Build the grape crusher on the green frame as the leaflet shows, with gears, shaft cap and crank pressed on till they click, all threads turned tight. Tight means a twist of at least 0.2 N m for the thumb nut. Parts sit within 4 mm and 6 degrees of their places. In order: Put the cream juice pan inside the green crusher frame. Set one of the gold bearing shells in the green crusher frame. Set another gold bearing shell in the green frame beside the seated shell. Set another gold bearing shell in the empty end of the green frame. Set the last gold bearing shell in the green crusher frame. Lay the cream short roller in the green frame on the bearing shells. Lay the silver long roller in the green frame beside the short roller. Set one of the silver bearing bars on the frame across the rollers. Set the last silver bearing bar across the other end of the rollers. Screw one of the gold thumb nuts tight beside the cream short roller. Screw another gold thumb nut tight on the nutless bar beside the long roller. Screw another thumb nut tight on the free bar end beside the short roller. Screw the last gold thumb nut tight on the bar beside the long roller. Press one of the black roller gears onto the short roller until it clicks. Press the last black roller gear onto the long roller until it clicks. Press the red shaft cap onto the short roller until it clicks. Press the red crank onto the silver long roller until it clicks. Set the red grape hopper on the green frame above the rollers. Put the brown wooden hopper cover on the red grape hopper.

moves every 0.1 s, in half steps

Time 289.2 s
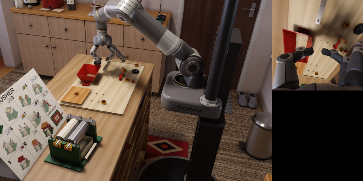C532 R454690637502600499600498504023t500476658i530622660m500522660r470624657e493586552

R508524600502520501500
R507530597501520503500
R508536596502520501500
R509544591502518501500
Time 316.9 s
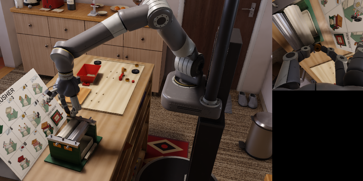C532 R431684492500600500435500576020t500476675i530623658m500520678r470621660e521575504

R502500501501610498500e509520457
R500500500500610500500
R500500500500608500500
R500502500500610500500
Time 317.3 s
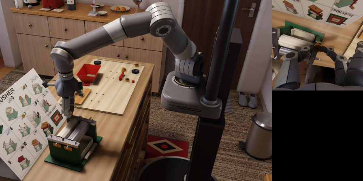C532 R431685492500600500504500600020t500476675i530623658m500519677r470621660e523579495

R500502500500610500500
R500500500500610500500e510536452
R499502502500610500500
R501502503500600500500
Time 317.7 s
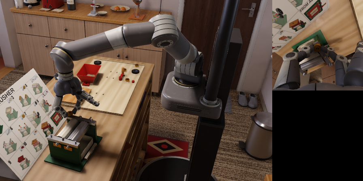C532 R431685492500600500585500553020t500476675i530623658m500519677r470621660e526587485

R501500503500582500500
R501500503501558498500
R501500503501526498500
R501502503500506500500
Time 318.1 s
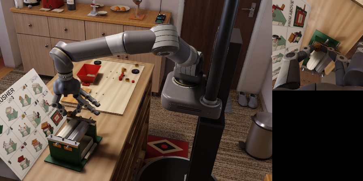C532 R431685491500600500599500512020t500476675i530623658m500519677r470621660e526592480

hold
hold
Rt500510496i500502498m500485494
Rt500501500i500501500m500498500r500501500
Rt500499500m500501500
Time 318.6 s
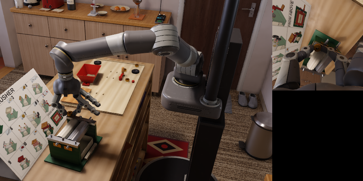C532 R431685492500600500599500511021t500476675i530624657m500520678r470621660e526592480

Rt500498500i500499501m500502500
Rt500497500m500503500
Rt500494500m500507500
Rt500494500i500501499m500507500r500502498
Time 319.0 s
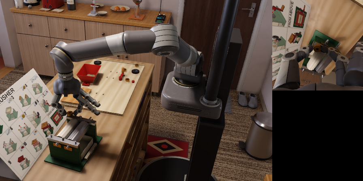C532 R431685492500600500599500511029t500472676i530623659m500524678r470621660e526592480

Rt500497500i500502498
Rr500503498
Ri500503497
hold
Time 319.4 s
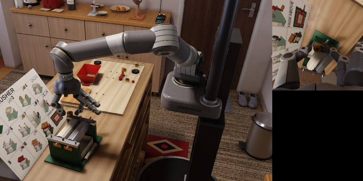C532 R431685492500600500599500511037t500469676i530622659m500529678r470625657e526592480

R500498500
R502496501500488500500r500501499
R502496501500462500500r500502498
R501496503500434500500i500504496
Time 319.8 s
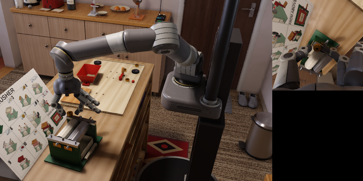C532 R431684492500600500597500525037t500469676i530622659m500529678r470623659e526590481

R499496502500412500500
R499496502500400500500
R499496502500396500500r500503497
R499498502500396500500
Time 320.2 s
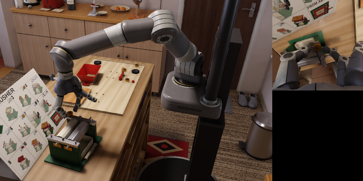C532 R431684492500600500555500584037t500469676i530622659m500529678r470623659e524582490

R497500501500396500500e492476537
R498500499500394500500
R500498500500396500500
R499498502500396500500
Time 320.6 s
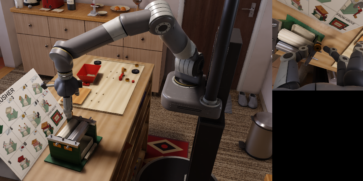C532 R431684492500600500486500599037t500469676i530622659m500529678r470622659e522577499

R499500502498396499500
R498500499498396499500
R498500499499396502500e493490528
R501498498499396502500
